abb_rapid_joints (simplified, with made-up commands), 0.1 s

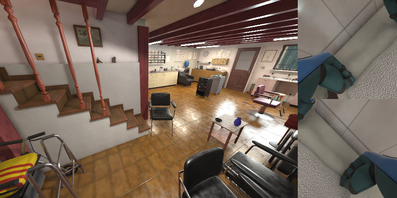R joints 92 13 -132 40 121 -33 41, 742 -45 868, -16 -1 -99, 99 3 -16, 0, tips 16 38 123, 20 45 122, 4 50 126. L joints 72 30 -77 45 73 -53 32, 742 154 867, -21 1 -98, -98 4 21, 0, tips 14 -43 122, 22 -46 124, 4 -44 124. Torso joints 653. Base. Camera -65 3058 1580, -43 -81 -39, -88 47 1
T_ROB_R: MoveAbsJ [92.3,13.0,-132.3,40.1,121.1,-33.4,41.5], v10, fine, tool0;
T_ROB_R: g_MoveTo 0.0;
T_ROB_R: Set_thumb [15.5,37.8,123.0];
T_ROB_R: Set_index [20.4,45.3,122.2];
T_ROB_R: Set_middle [3.9,49.6,126.1];
T_ROB_L: MoveAbsJ [71.5,30.0,-77.2,44.9,73.0,-52.9,32.1], v10, fine, tool0;
T_ROB_L: g_MoveTo 0.0;
T_ROB_L: Set_thumb [13.9,-42.8,122.1];
T_ROB_L: Set_index [21.7,-46.5,124.4];
T_ROB_L: Set_middle [4.5,-44.5,123.9];
Set_torso [653.0];
Set_base [0.0,0.0,0.0];

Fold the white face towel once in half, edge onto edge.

T_ROB_R: MoveAbsJ [92.4,13.0,-132.3,40.1,121.2,-33.5,41.4], v20, fine, tool0;
T_ROB_R: Set_thumb [18.6,65.8,109.8];
T_ROB_R: Set_index [19.3,33.0,115.4];
T_ROB_R: Set_middle [5.2,35.8,118.3];
T_ROB_L: MoveAbsJ [71.6,30.2,-77.1,45.2,73.1,-53.1,32.2], v20, fine, tool0;
T_ROB_L: Set_thumb [18.9,-67.0,109.8];
T_ROB_L: Set_index [17.6,-26.3,113.3];
T_ROB_L: Set_middle [5.1,-36.0,118.7];
Set_base [-0.1,0.0,0.0];
